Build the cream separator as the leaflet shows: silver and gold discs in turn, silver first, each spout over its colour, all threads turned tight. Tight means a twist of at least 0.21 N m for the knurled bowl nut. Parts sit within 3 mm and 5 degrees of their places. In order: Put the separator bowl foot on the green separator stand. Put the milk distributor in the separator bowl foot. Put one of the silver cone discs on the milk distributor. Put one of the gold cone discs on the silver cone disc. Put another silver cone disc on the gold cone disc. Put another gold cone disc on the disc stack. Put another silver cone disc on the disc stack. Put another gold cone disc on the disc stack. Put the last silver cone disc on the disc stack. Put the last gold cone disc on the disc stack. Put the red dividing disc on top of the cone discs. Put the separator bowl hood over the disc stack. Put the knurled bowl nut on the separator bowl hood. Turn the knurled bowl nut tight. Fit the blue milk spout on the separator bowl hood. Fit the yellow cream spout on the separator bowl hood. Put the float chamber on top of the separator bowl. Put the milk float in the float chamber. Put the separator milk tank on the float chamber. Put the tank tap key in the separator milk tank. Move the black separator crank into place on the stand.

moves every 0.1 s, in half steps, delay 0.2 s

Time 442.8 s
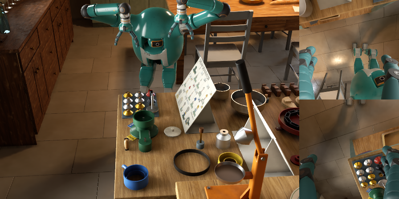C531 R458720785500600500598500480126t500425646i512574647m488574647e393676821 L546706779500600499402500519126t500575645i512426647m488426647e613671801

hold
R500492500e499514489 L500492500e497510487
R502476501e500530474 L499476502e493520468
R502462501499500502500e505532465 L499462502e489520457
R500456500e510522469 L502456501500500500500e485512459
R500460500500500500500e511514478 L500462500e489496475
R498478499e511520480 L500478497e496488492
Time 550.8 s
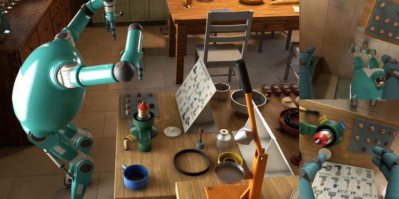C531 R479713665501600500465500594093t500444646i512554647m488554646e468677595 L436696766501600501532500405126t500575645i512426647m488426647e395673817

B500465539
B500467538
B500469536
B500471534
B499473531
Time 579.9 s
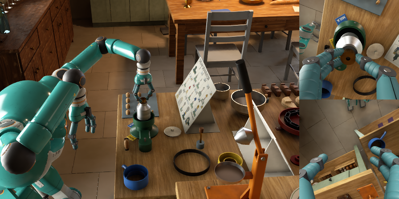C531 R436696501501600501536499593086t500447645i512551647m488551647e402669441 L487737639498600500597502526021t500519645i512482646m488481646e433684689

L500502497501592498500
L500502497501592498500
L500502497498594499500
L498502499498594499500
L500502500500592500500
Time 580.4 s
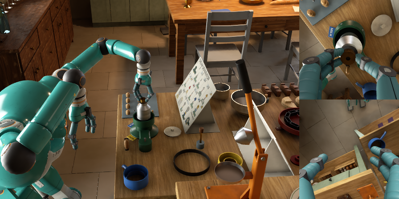C531 R436696501501600501536499593086t500447645i512551647m488551647e402669441 L487737638499600501583502444021t500519645i512482646m488481646e434685688

L500500500500592500500
L498500499498592499500
L498502499498592499500
L498502499498592499500
L498500499500594500500
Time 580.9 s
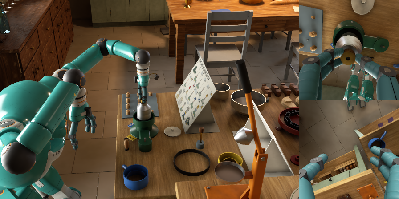C531 R436696501501600501536499593086t500447645i512551647m488551647e402669441 L487737638500600502512502401021t500519645i512482646m488481646e434686689

L497500500500594500500
L497502500498592499500
L497502500498592499500
L499502502498594499500
L499502502500594500500
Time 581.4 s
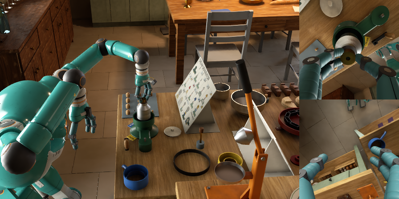C531 R436696501501600501536499593086t500447645i512551647m488551647e402669441 L486737638501600501440502420021t500519645i512482646m488481646e433686689

L499502502500592500500
L500502500500592500500
L499502502498594499500
L499502502498592499500
L499502502500584500500
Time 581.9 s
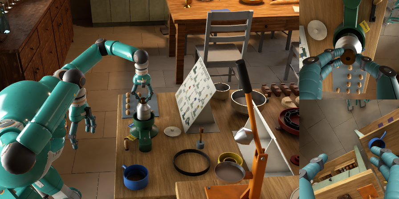C531 R436696501501600501536499593086t500447645i512551647m488551647e402669441 L486737638502600500400502501021t500519645i512482646m488481646e432687690

L500502500500570500500
L500502500500544500500
L500502500500518500500
hold
hold
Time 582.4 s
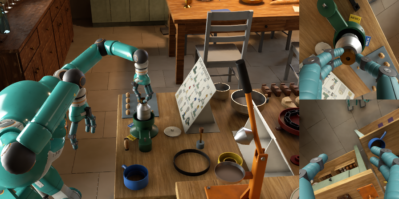C531 R436696501501600501536499593086t500447645i512551647m488551647e402669441 L486737639502600499418502557021t500519645i512482646m488480646e432687690

L500502500500498503500t500491497i500506498m500507498
L500502500500494503500t500498500i500501500m500502500
L500502500500484500500t500501500i500499500m500499500
L500502500500470500500t500502500i500498500m500498500
L500502500500436500500t500503500i500496500m500497500
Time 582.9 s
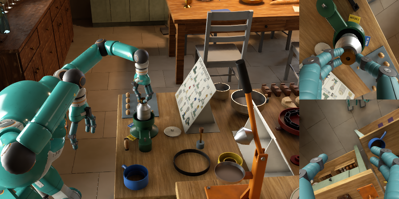C531 R436696501501600501536499593086t500447645i512551647m488551647e402669441 L486737639501600499417501556022t500520646i512481646m488480647e432687690

L501502498502404501500t500503500m500497500
L500500497502388501500
L501498496500384500500t500502500m500499500
L501498498500384500500i500499500
L503500500500386500500i500499500e503494497
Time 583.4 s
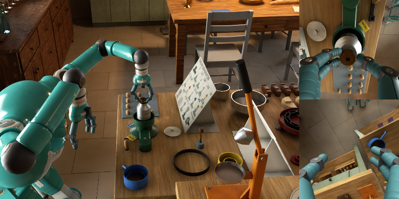C531 R436696501501600501536499593086t500447645i512551647m488551647e402669441 L486737638501600501401501485030t500524646i512477646m488476647e433688690

L503500500502386501500
L503500500502386501500
L503500500502384501500
L502500501500384500500
L502500501500386500500
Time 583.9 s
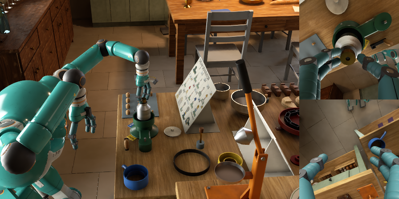C531 R436696501501600501536499593086t500447645i512551647m488551647e402669441 L487737638500600502464502407031t500525646i512477647m488476647e434687689

L502500501500386500500
L503500500500386500500
L502500501502384501500e498490499
L500500503500386503500
L500500503500386500500
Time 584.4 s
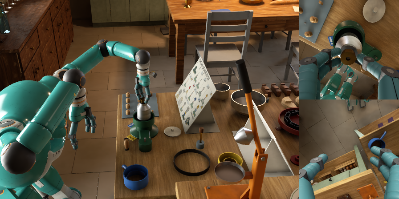C531 R436696501501600501536499593086t500447645i512551647m488551647e402669441 L487737638499600501564501423031t500525646i512476647m488476647e434688689

L499500502500384500500
L499500502502384501500
L499500502500384503500
L499500502502384501500
L499500502500384500500
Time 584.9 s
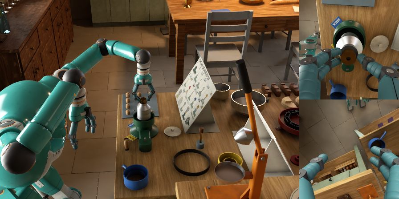C531 R436696501501600501536499593086t500447645i512551647m488551647e402669441 L487737639499600500599501517031t500525646i512476647m488476647e433686689

L499500502500386500500
L499500502502386501500
L497500500502384501500
L498500499500386500500
L498500499499388502500
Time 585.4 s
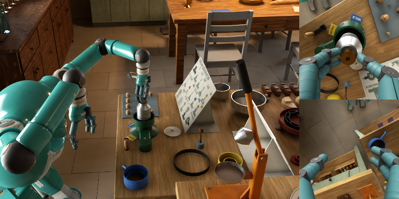C531 R436696501501600501536499593086t500447645i512551647m488551647e402669441 L487737639500600499533501594031t500525646i512476647m488476647e432686690

L498500499499408502500
L498500499500432500500e498494499
L500500500500462500500
hold
hold
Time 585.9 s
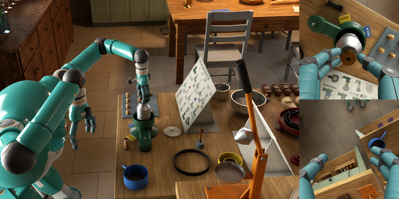C531 R436696501501600501536499593086t500447645i512551647m488551647e402669441 L486737639501600499454502589031t500525646i512476647m488476647e431685690

hold
L500500500500502500500t500494500i500505500m500505500
L500500500500506500500
L500500500500518500500t500494500m500505500
L500500500500534500500t500499500i500505500m500502500
L500500500500566500500t500493498i500504499m500505499
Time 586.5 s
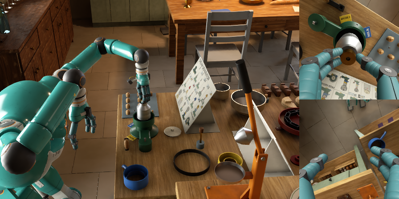C531 R436696501501600501536499593086t500447645i512551647m488551647e402669441 L486737639501600498455502589024t500521646i512480647m488479647e431685690

L502500501500596500500t500482492i500512495m500513495
L503500500498610499500t500472486i500518492m500521491
L503500500500614497500t500470484i500520491m500524490e503496497
L503500500500616497500t500473487i500518493m500522491
L501498498500616500500t500480491i500513495m500518493
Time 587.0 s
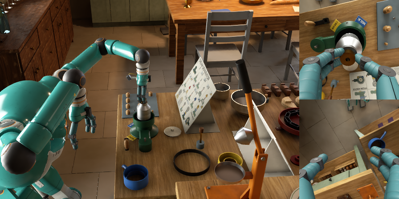C531 R436696501501600501536499593086t500447645i512551647m488551647e402669441 L486737639499600498528502596019t500518645i512483646m488480647e432686690

L501498498500616500500i500512496
L503500497498614499500
L501500498498616499500
L500498497500616497500
L500500497500614497500
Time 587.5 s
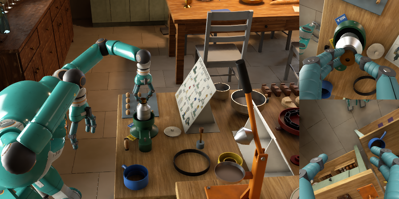C531 R436696501501600501536499593086t500447645i512551647m488551647e402669441 L487737639498600499597502523019t500518645i512483646m488480647e433686689

L500500497500614500500
L500500497500614500500e501496498
L500500497498616499500
L498500499498616499500
L497500497498616499500
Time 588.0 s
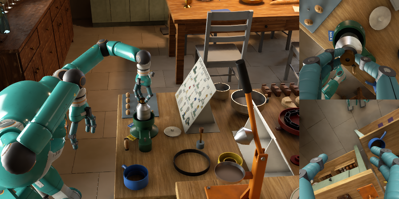C531 R436696501501600501536499593086t500447645i512551647m488551647e402669441 L487737638499600501568502427019t500518645i512483646m488480647e434687688

L497500497498614499500
L497500500498614499500t500479491i500514495m500520493
L497498500498614499500t500480491i500513495m500519493
L497500500498614499500
L497500500498614499500
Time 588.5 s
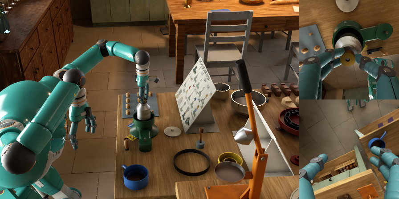C531 R436696501501600501536499593086t500447645i512551647m488551647e402669441 L487737638500600502470502405019t500518645i512483646m488480646e434688689

L499500502498614499500e492492504
L499500502500616500500
L499500502500616500500
L499500502498614499500
L499498504498610499500
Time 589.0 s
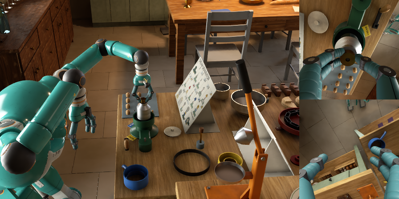C531 R436696501501600501536499593086t500447645i512551647m488551647e402669441 L486737638502600501402502479019t500518645i512483646m488480646e433687690

L500500503500594500500
L502500501500570500500
L500500500500538500500
hold
hold
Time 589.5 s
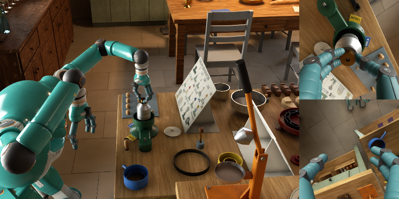C531 R436696501501600501536499593086t500447645i512551647m488551647e402669441 L486737639502600499418502557019t500518645i512483646m488480646e432688690

L500498500500498500500t500485494i500509497m500514495
L500498500500494500500t500495498i500503499m500505498
L500500500500486500500t500501500i500499500m500499500
L500500500500472500500t500502500i500498500m500498500
L500500500500436500500t500503500i500497500m500497500
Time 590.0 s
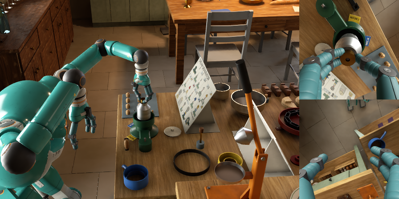C531 R436696501501600501536499593086t500447645i512551647m488551647e402669441 L486737639502600499418502557021t500519645i512483646m488479646e432687690

L501500498500404503500t500503500i500496500m500497500
L501500498500390503500e507498495
L501500498502386501500m500499500
L501500498500384500500t500501500i500498500m500501500
L501500498500384500500t500501500m500501500
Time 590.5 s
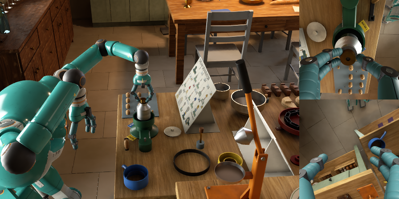C531 R436696501501600501536499593086t500447645i512551647m488551647e402669441 L486737638501600500401501487029t500523645i512479646m488475647e433688690

L501500498502384501500t500501500
L503500500502386501500t500501500i500499501
L503500500502384501500t500501500e503494497
L503500500500384500500
L502500501500384500500
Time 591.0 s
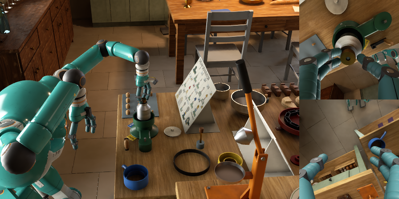C531 R436696501501600501536499593086t500447645i512551647m488551647e402669441 L487737638501600502463502407031t500524645i512477646m488476647e434688689

L502500501502386501500
L502500501502386501500
L502500501500386500500
L500500503500384500500
L500500503502384501500
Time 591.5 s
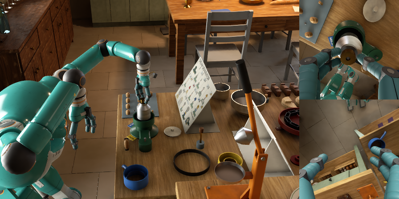C531 R436696501501600501536499593086t500447645i512551647m488551647e402669441 L487737638499600501563502422031t500525645i512476647m488476647e434687689

L499500502500384503500
L499500502499386502500
L499500502500384500500e493490502
L499500502502384501500
L499498502502386501500
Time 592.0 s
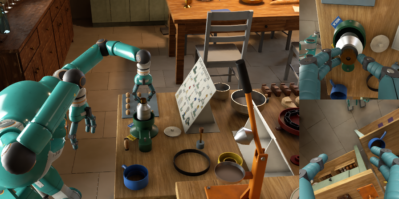C531 R436696501501600501536499593086t500447645i512551647m488551647e402669441 L487737639499600499599502517031t500525645i512476647m488476647e434687689

L499500502502386501500
L499500502500386500500
L497500500500384500500
L498500499502384501500
L498500499502388501500
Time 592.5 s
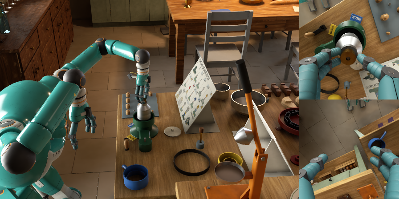C531 R436696501501600501536499593086t500447645i512551647m488551647e402669441 L486737639500600499534501594031t500525645i512476647m488476647e432686690

L498500499499406502500
L498500499500432500500
L500500500500462500500
hold
hold
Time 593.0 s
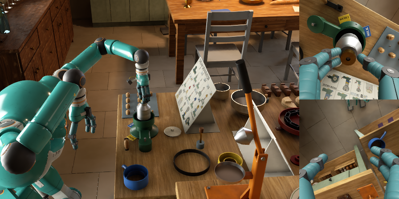C531 R436696501501600501536499593086t500447645i512551647m488551647e402669441 L486737639501600499454501589031t500525645i512476647m488476647e432685690

L500500500500502500500t500496500i500505500m500504500
L500500500500506500500t500495500i500506500m500505500
L500500500500518500500t500495500m500505500
L500500500500534500500t500495500i500506500m500505500e498492499
L502500501500566500500t500499500i500501500m500501500
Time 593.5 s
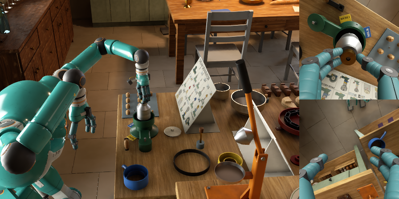C531 R436696501501600501536499593086t500447645i512551647m488551647e402669441 L486737639501600499455502589025t500522646i512480647m488479647e431685690

L502500501498596499500t500489496i500509497m500508497
L502502501498610499500t500478490i500517493m500516494
L502500501500614500500t500471484i500523489m500522490
L501500498501616498500t500472486
L501498498500616497500i500523490m500522491
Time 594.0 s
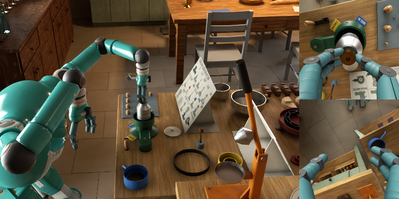C531 R436696501501600501536499593086t500447645i512551647m488551647e402669441 L486737639500600498528502596020t500519645i512482647m488481646e432685690

L501498498498616499500
L501498498500616500500
L501498498500614500500
L501498498498614499500e503496497
L500498497498614499500
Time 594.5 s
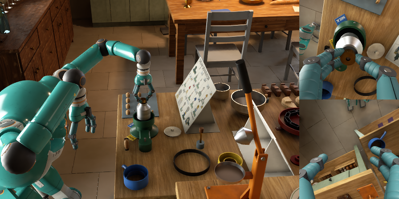C531 R436696501501600501536499593086t500447645i512551647m488551647e402669441 L487738639498600500597502522019t500518645i512483646m488482646e433687689

L500498497500616497500
L500498497500614497500
L500498497498616499500
L498498499498616499500
L498498499498616499500
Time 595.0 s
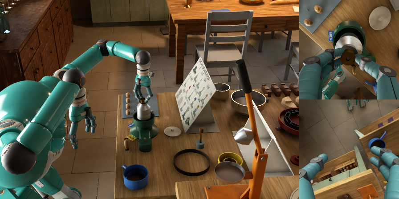C531 R436696501501600501536499593086t500447645i512551647m488551647e402669441 L487738638499600501568502427019t500518645i512483646m488482646e434687689

L497498497498616499500
L497498497498614499500e497494500
L498498499498614499500
L497498500498614499500
L497498500498614499500
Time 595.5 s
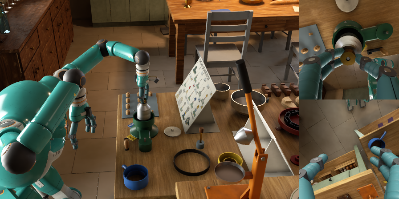C531 R436696501501600501536499593086t500447645i512551647m488551647e402669441 L487738638500600501470501405019t500518645i512483646m488482646e434687689

L497498500498616499500
L497498500498616499500
L499498502500616500500
L499498502500616500500e497496500
L499498502498610499500
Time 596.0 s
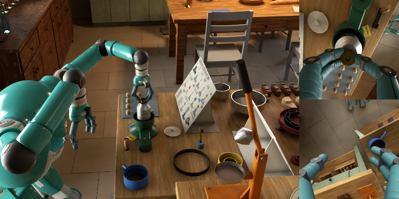C531 R436696501501600501536499593086t500447645i512551647m488551647e402669441 L486738638502600500402502479019t500518645i512483646m488482646e432688690

L499498502498592499500
L500498500500568500500
L500498500500538500500
hold
hold
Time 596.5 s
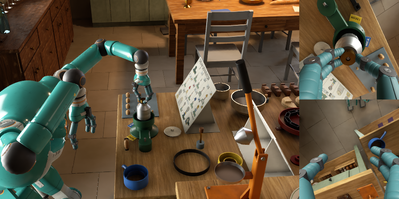C531 R436696501501600501536499593086t500447645i512551647m488551647e402669441 L486738639502600499418502557019t500518645i512483646m488482646e432687690

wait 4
L498496499
hold
hold
L500496500502498501500t500479491i500518493m500517494
L500496500502494501500t500493497i500506498m500506498
L498498499500486500500t500501500i500499500m500499500
L498498499500472500500t500502500i500498500m500498500
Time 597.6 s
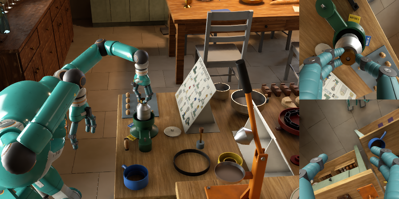C531 R436696501501600501536499593086t500447645i512551647m488551647e403669441 L486738639501600499419502559019t500518645i512483646m488482646e432687690

L498498499500438500500t500503500i500497500m500497500
L500498497500406500500i500497500m500497500
L501500498502390501500
L501502498500384503500
L501502498499384502500t500501500i500498500e503494497
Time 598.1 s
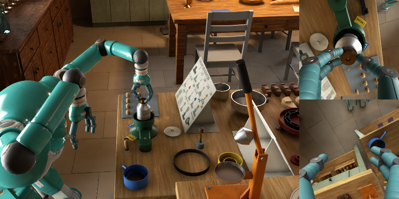C531 R436696501501600501536499593086t500447645i512551647m488551647e402669441 L486737638502600500402502518027t500522645i512480647m488478647e432687690

L501500498502384501500i500498500
L503498500502384501500t500502500
L503502500502384501500
L502500501500384500500
L502500501500384500500
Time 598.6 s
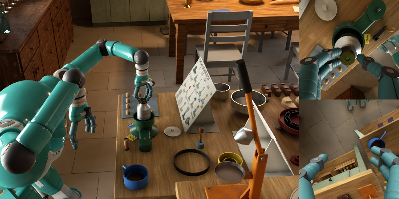C531 R436696501501600501536499593086t500447645i512551647m488551647e402669441 L486737638501600501436501423030t500524645i512477647m488477647e434687689

L502500501502386501500m500499500
L502500501502386501500
L502500501502386501500e503494497
L502500501500384500500
L502500501500384500500
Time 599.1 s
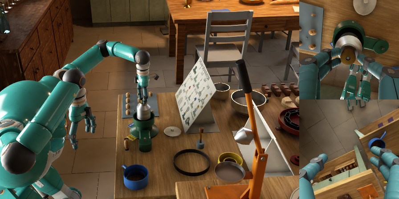C531 R436696501501600501536499593086t500447645i512551647m488551647e402669441 L487737638499600502535502407031t500525645i512476647m488476647e434688689

L499502502502386501500
L499500502502384501500
L499498502500384500500
L500498503500384500500
L499500502500386503500
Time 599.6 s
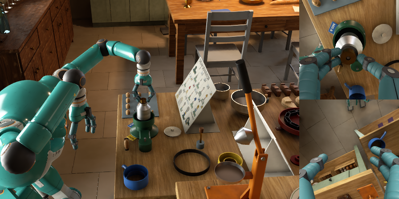C531 R436696501501600501536499593086t500447645i512551647m488551647e402669441 L487737638499600501599501485032t500525645i512476647m488476647e434687689

L499500502500384503500
L499500502500384500500
L499500502500384500500e490488502
L497500500502386501500
L498498499502386501500
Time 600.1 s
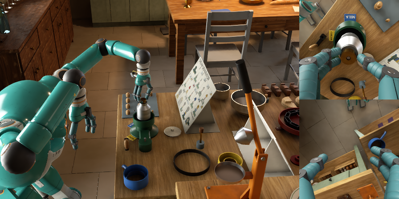C531 R436696501501600501536499593086t500447645i512551647m488551647e402669441 L487737639499600499561502579032t500525645i512476647m488476647e433686690

L498500499500388500500
L498500499500406500500
L498500499500432500500
L500500500500462500500
hold
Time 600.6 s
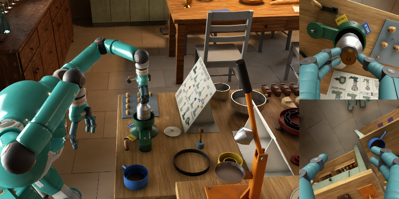C531 R436696501501600501536499593086t500447645i512551647m488551647e402669441 L486737639501600499467502595032t500525645i512476647m488476647e431685690

hold
hold
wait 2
L500502500
hold
hold
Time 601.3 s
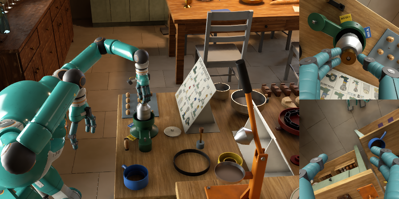C531 R436696501501600501536499593086t500447645i512551647m488551647e402669441 L486737639501600499452502588032t500525645i512476647m488476647e431685690

hold
L500500500500502500500t500496500i500506500m500505500
L500500500500506500500
L500500500500516500500t500496500m500505500
L500500500500532500500t500496501i500506500m500505500
L502500501500566500500t500501500i500501500m500505500
